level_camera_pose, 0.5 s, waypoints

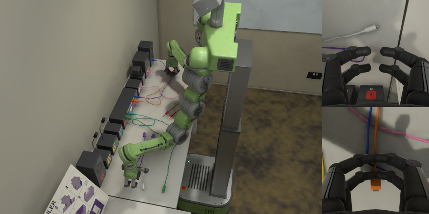R 29 1370 1768, -4 100 -7, -90 -1 44, 0, tips 18 -5 131, 18 5 132, -18 7 131, -18 -8 130. L -197 1324 804, 0 100 0, -23 0 -97, 14, tips 19 15 130, 18 -15 130, -18 -16 130, -18 15 130. Base. Camera 2249, -3 70 72, 100 4 0
R507843692496600493410499544000t500500500i500500500m500500500r500500500 L451831451500600500477500403014t500500500i500500500m500500500r500500500 B500500500

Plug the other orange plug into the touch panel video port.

R505835693497600493405500532000t500514490i500478482m500479485r500521485 L451831451500600500477500403015i500499500r500501500 B500499500
